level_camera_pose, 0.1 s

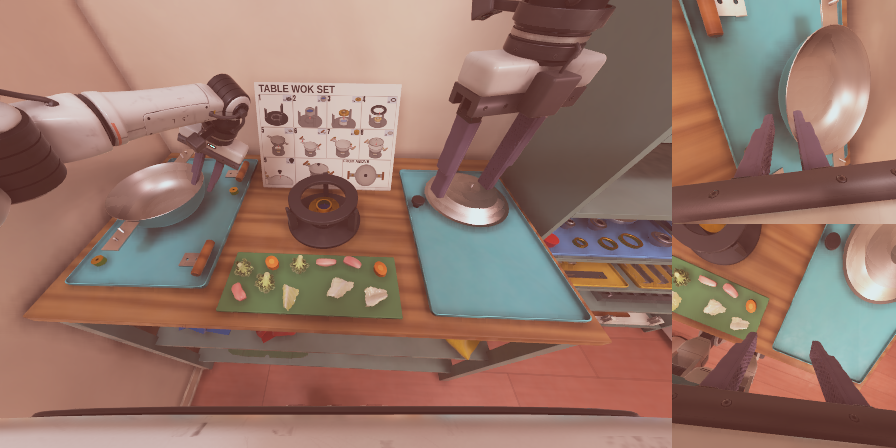R 200 227 273, 0 100 0, 97 0 22, 74. L -351 385 465, -57 82 4, -82 -57 5, 27. Base. Head 0 50. Camera 495, 0 77 64, 100 0 0
R550557318500600500597500522074 L412596366443582504418443505027 B500500500 E500500

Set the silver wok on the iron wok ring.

L410600367443582503418443504027
